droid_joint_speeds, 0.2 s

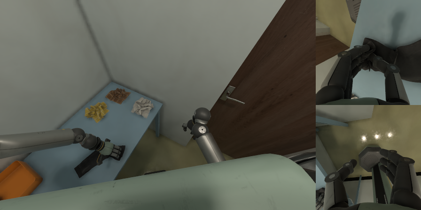R joints -12 10 -8 116 34 -105 107, 382 -270 935, 2 0 -100, -65 -76 -1, 57, tips 0 -38 145, 23 36 147, 0 36 147, -23 36 147. L joints 64 52 -121 94 -30 2 20, 353 236 830, -11 -38 -92, 27 88 -39, 2, tips 0 10 145, 23 -7 147, 0 -10 148, -23 -7 146. Torso joints 941. Base. Head -9 54. Camera 125 -10 1658, 57 -9 -81, -15 -99 0

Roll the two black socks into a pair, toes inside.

[0.00, 0.00, 0.00, 0.00, 0.00, 0.00, 0.00, 0.55, 0.000, 0.000, 0.000, 0.000, 0.000, 0.000, 0.000, 0.000, 0.000, 0.000, 0.000, 0.000, 0.07, -0.07, -0.02, 0.22, -0.21, -0.62, 0.21, 0.95, 0.000, 0.010, -0.001, 0.000, -0.008, 0.000, 0.000, -0.008, -0.006, 0.000, -0.019, -0.002, 0.000, 0.000, 0.000, 0.00, 0.00, 0.00]
